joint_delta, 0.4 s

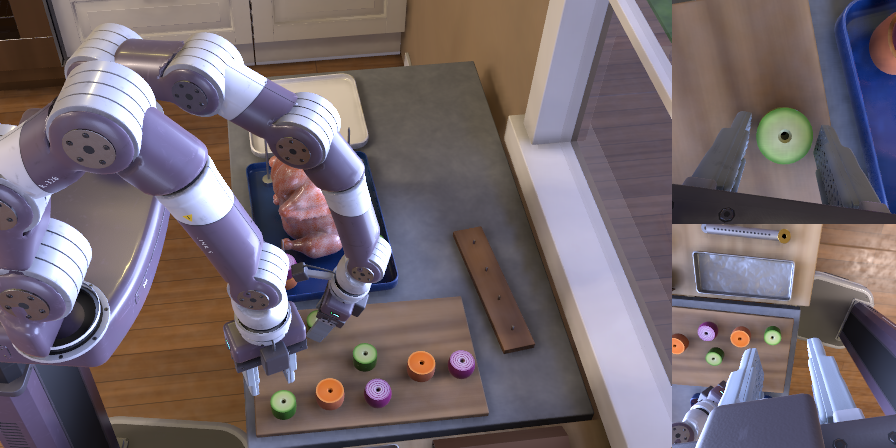R joints 3 2 36 118 0 23 60, 334 -203 1134, 0 0 -100, -89 -45 0, 40. L joints -15 79 21 64 3 37 2, 377 96 837, -36 7 -93, 19 98 0, 54. Torso joints 906. Base. Camera 465 -837 2195, -4 65 -76, 100 7 0

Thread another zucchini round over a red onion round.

L500509498492500499500500 B500500500
